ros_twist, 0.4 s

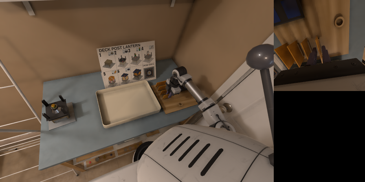R 601 -343 53, 0 -1 -100, -100 1 0, 18. Base. Camera 206 117 789, 54 -27 -80, -34 -93 9

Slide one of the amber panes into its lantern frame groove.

twist: {linear: {x: 0.000, y: 0.000, z: -0.001}, angular: {x: 0.00, y: 0.00, z: 0.00}}
gripper: {position: 0.000}
cmd_vel: {linear: {x: 0.000, y: 0.000}, angular: {z: 0.000}}
